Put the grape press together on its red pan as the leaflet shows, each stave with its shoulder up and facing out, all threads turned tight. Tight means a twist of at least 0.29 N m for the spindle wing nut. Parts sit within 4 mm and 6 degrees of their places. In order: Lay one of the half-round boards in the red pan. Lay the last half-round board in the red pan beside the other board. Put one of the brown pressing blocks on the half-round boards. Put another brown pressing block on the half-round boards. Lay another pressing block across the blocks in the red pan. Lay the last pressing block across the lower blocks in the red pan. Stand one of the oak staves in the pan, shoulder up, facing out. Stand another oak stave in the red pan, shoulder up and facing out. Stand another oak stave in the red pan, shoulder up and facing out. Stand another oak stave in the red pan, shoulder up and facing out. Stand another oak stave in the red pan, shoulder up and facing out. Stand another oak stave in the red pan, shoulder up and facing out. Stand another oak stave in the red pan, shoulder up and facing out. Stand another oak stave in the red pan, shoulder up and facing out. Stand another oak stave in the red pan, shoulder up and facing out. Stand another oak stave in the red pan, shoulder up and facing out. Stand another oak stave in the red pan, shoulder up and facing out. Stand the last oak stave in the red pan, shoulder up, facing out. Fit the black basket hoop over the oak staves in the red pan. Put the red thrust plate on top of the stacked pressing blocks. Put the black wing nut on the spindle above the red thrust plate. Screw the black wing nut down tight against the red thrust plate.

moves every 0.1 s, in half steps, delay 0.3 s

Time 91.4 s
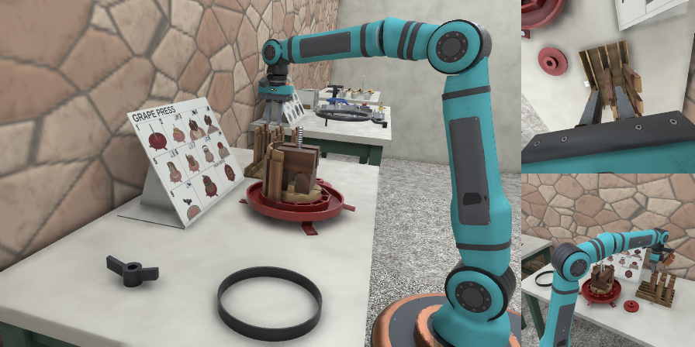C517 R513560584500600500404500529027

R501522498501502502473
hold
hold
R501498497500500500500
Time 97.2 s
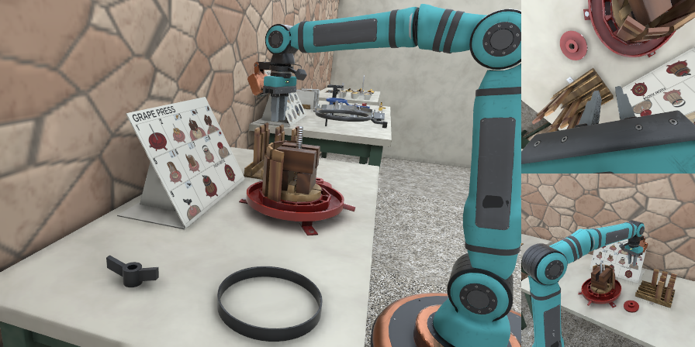C517 R514550553501600500433500426027

R453524626502618501500
R455522617502608501500
R463518597502582500500
R470514576502554500500
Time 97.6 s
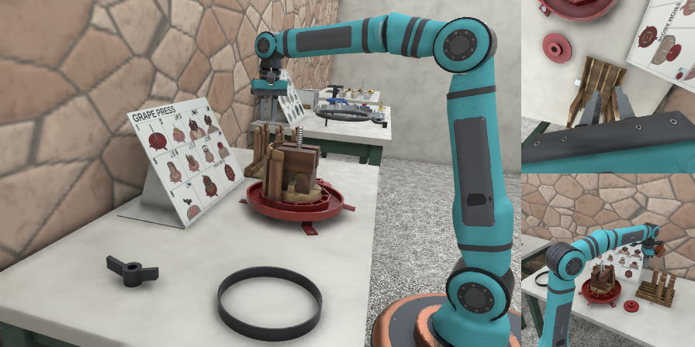C517 R506554574500600499401500483027

R482508546
R491502523500512500500
hold
hold
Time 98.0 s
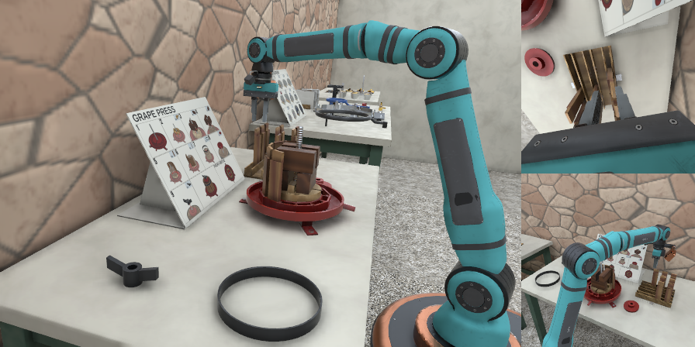C517 R500558589500600500404500527027

hold
hold
hold
hold
R501496496
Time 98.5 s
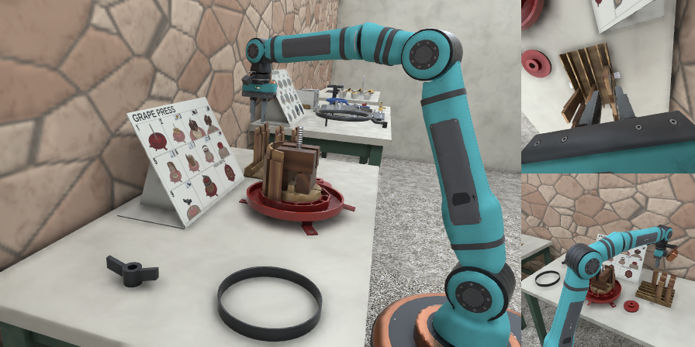C517 R500558591500600500405500530027

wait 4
R502520499
R502544499
R502560499
R501558497
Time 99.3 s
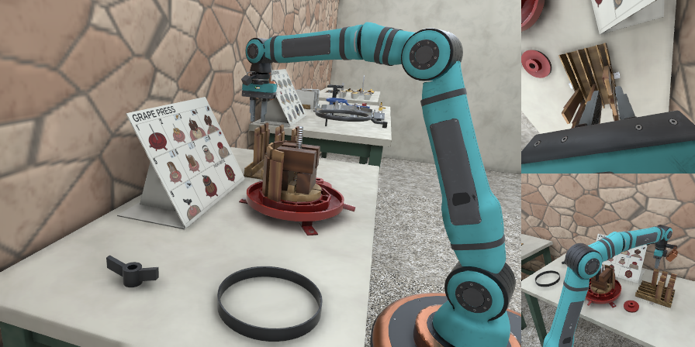C517 R499558591500600500405500530027

R503540497
R503522497502500499473
hold
hold
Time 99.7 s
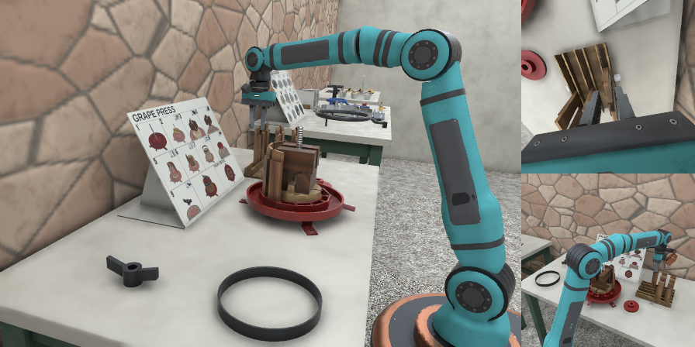C517 R499566591500600500405500530027

hold
R501494497
R501472497
R503442495500496500500
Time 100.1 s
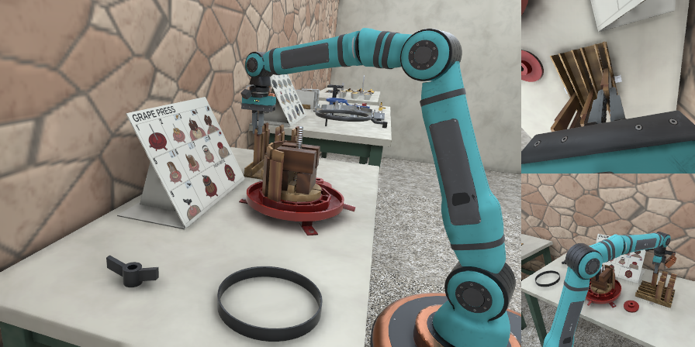C517 R500569591500600500404500530008

R510404484501478502500
R521380466501456502500
R546384433500430500500
R568402397500412500500
R587438369500402500500
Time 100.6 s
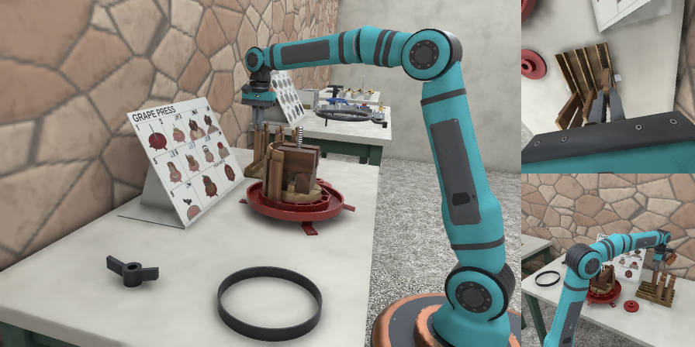C517 R500563590500600500404500527008

R595468354500398500500
R598496348500396500500
R598512349498394499500
R597520346498394499500
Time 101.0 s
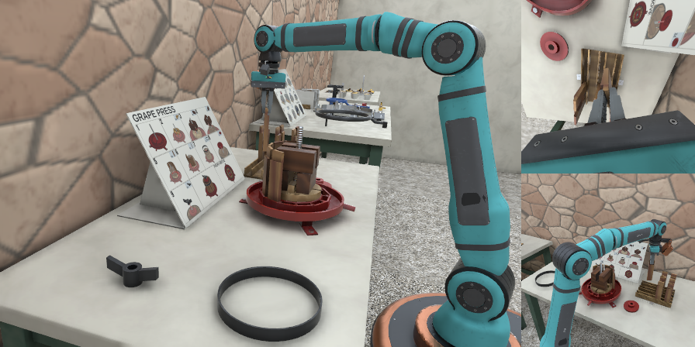C517 R508548578500600500401500486008

R593522346498396499500
R583522348500400500500
R570520356500410500500
R547516378500436500500
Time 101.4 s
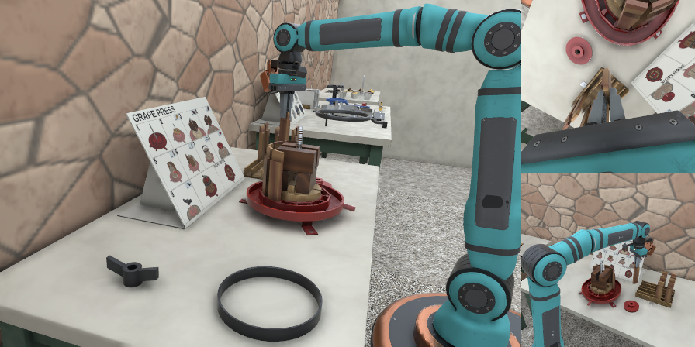C517 R523548554500600500424500435008

R523514406
R506508442
R499504471497496499500
hold
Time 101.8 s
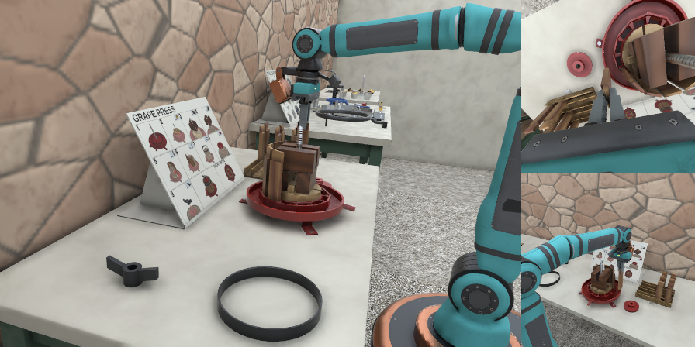C517 R535552532500600501465501407008

hold
hold
R502496499
hold
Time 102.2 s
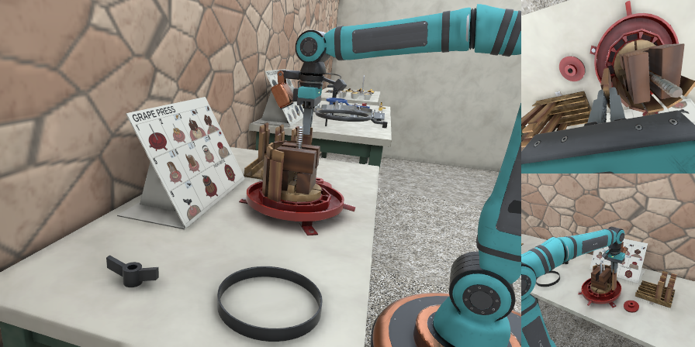C517 R535554525500600500471500404008

hold
R502496501
hold
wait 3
R500506485
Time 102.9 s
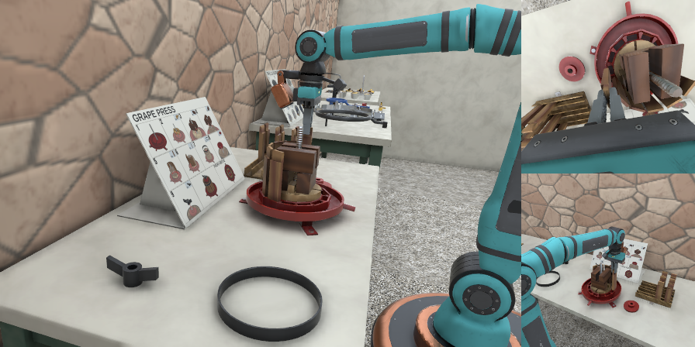C517 R535553525500600500470500404008

R497518476502500501500
R496532474
R499540484
R501542491
R501536498
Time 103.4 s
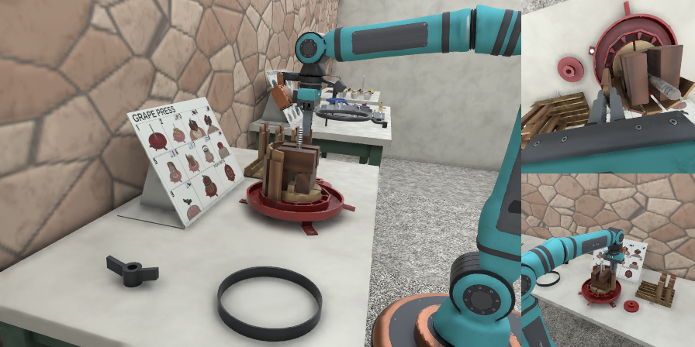C517 R535555523500600500470501404008

R502526499
R502516499
hold
hold
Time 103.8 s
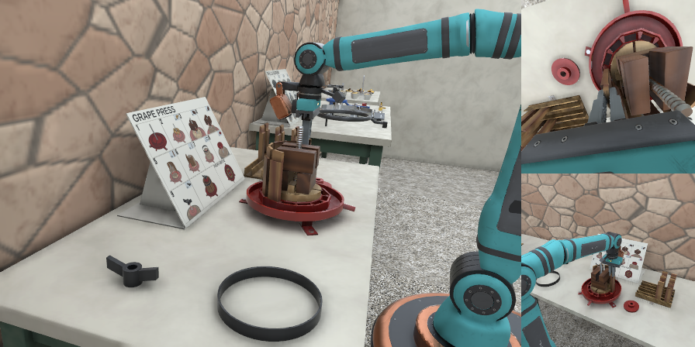C517 R534562522500600501471501404008

hold
hold
R502498499500500500510
R502498499500500500506
hold
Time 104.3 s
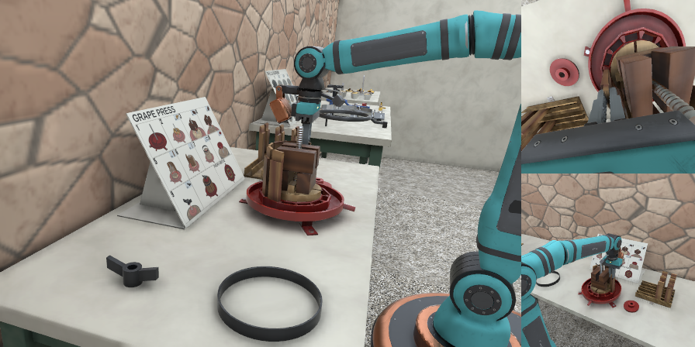C517 R534564522500600501470501404008

hold
R502482499
R502458499
R500432506500494500500
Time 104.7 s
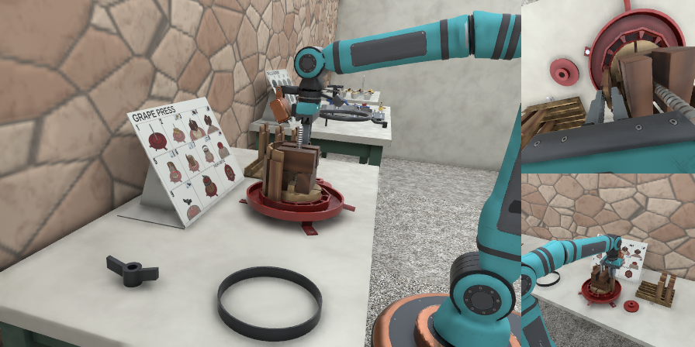C517 R534564522500600501470501404014

R500414521500486500500
R500418554500464500500
R499438600500438500500
R498466638500412500500
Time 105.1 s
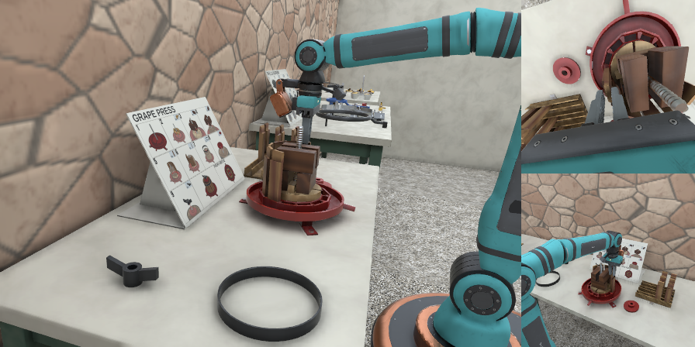C517 R534558522500600501472501404014

R496492662500398498500
R496508670500392498513
R498520671500390498500
R499526672500390500500
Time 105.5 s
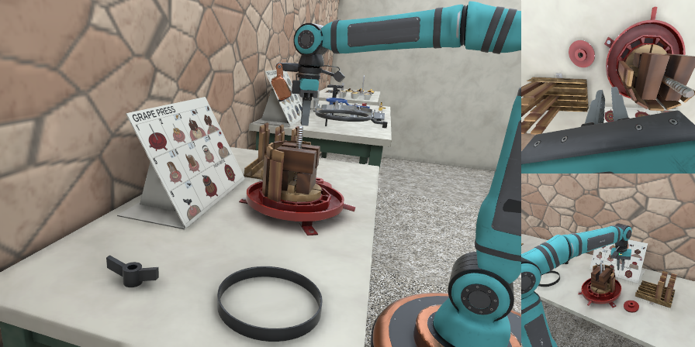C517 R534549537499600500504501400014

R497530671502390501500
R498530666502392501500
R497530658503398500500
R498526637502414499500
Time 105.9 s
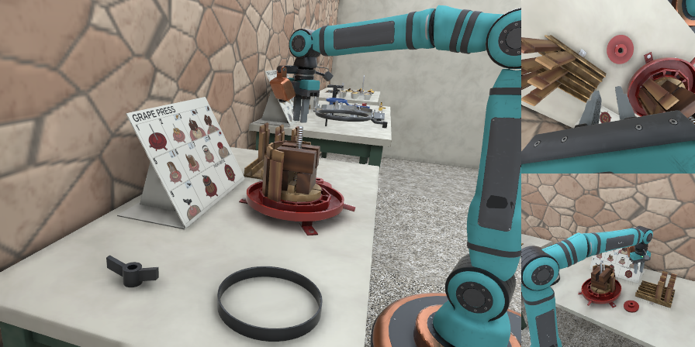C517 R533552564500600499559500419027

R500520610502440499500
R499514576502464499500
hold
hold
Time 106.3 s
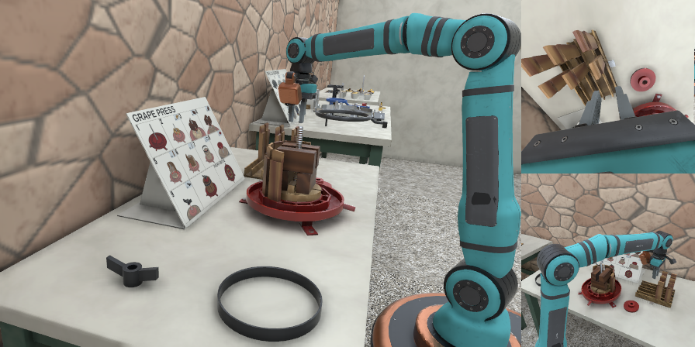C517 R533557588500600499592500460027

hold
R502496499
hold
hold
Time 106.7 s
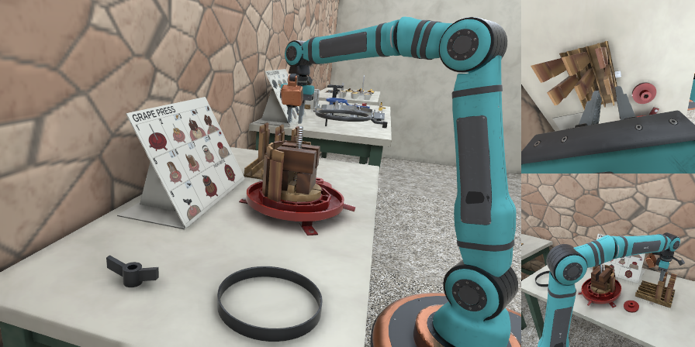C517 R532558595500600500596500471027

R502520499
R502544499
R502560499
R500558500
R501540497
R501522497500500500473
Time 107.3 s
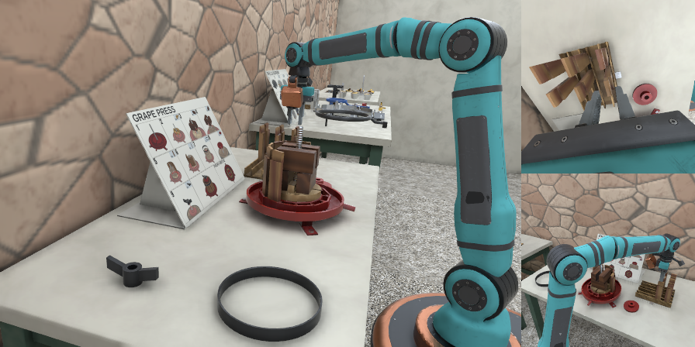C517 R533561596500600500596500470027

hold
hold
hold
R502492499
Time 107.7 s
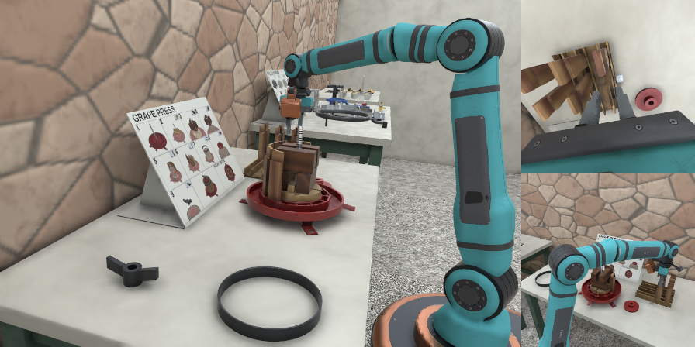C517 R532569596500600500596500470027

R502470499
R501438497501502502500
R501396496501510502500
R496366487500520500500
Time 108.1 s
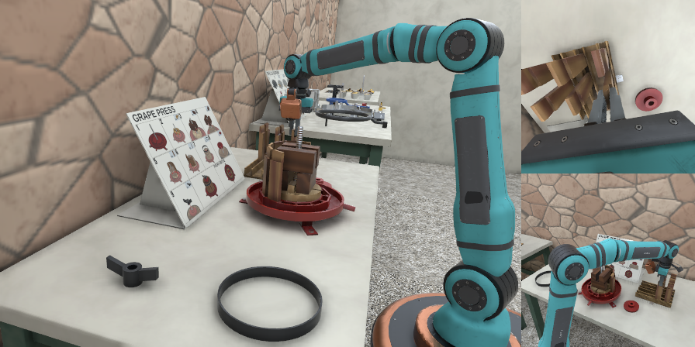C517 R532569596500600500596500470008

R481354462500532500500
R464360428500540500500
R443386391502544499500
R431416362500546500500
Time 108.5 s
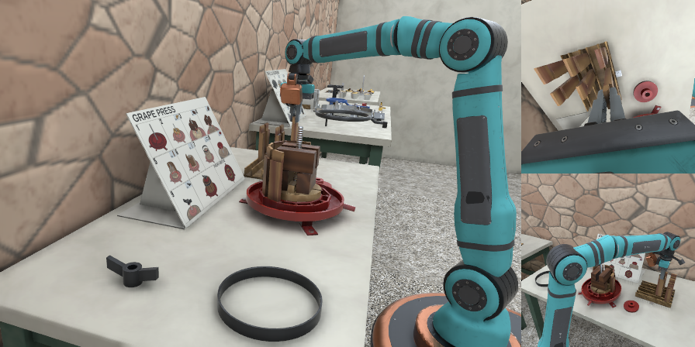C517 R532554595500600500594500465008

R421440347500546500500
R419448341498546501500
R417452338498546501500
R418454337498544501500
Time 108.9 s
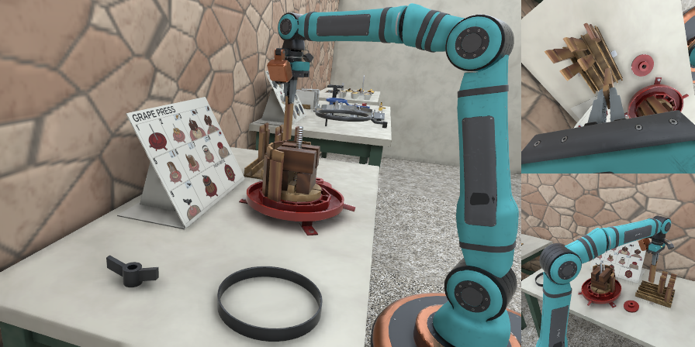C517 R523538579500600501583500444008

R424454333499546501500
R439452329499546501500
R465452324499546502500
R493452321499546502500
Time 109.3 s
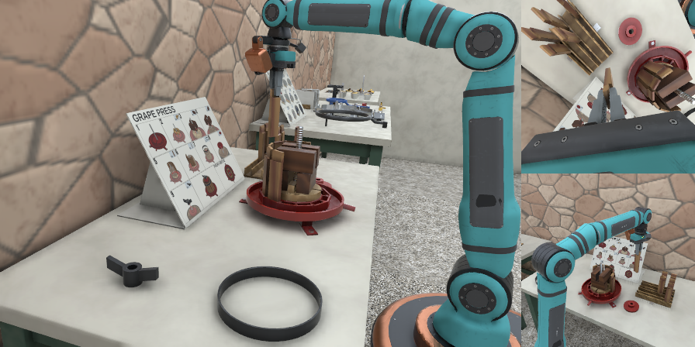C517 R510531555500600500567500425008

R521452320499546502500
R538452322499546502500
R548454321499546502500
R553456323500546500500
